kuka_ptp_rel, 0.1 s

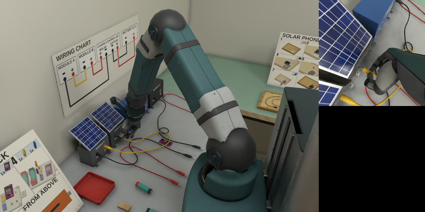R joints 44 44 110 10 72, 459 -330 37, 42 39 -82, -24 -82 -52, 0, tips 18 34 107, 19 53 109, 6 45 63. Torso joints 686. Base. Camera 110 553 811, 18 -82 -54, -98 -22 0

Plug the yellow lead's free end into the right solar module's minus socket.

PTP_REL {A1 -0.06, A2 0.12, A3 -0.24, A4 0.13, A5 0.06}
